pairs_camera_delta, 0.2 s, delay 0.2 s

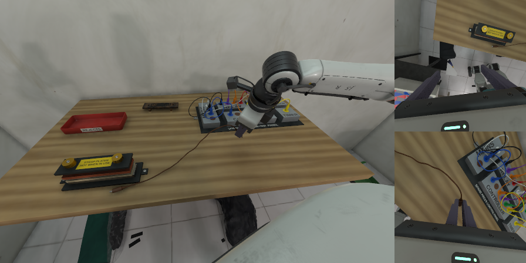R 156 2 506, -3 45 89, 60 -71 38, 12. L -449 75 146, 0 75 66, 88 -32 36, 128. Base. Head -29 42. Camera 439, 0 -75 -66

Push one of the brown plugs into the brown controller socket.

R: position x=+32 y=-51 z=+44 rotation rx=+8.2 ry=-0.2 rz=+15.1 grip=-12 | L: position x=+0 y=+0 z=+0 rotation rx=+0.0 ry=-0.1 rz=+0.1
